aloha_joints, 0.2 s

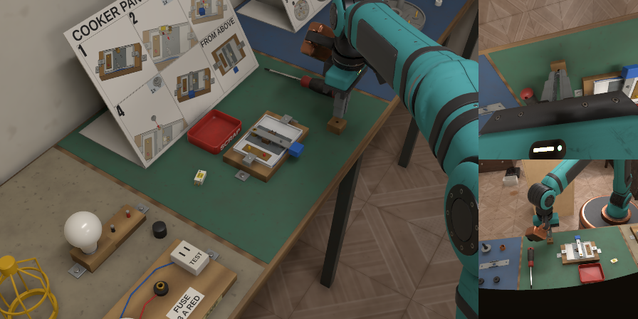R joints 70 20 86 0 75 -51, 326 -742 55, 0 0 -100, 34 94 0, 7. Camera 335 143 788, 16 -68 -72, -97 -23 0
[1.229, 0.344, 1.492, 0.003, 1.302, -0.885, 0.07]

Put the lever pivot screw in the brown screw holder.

[1.227, 0.347, 1.493, 0.002, 1.300, -0.864, 0.00]
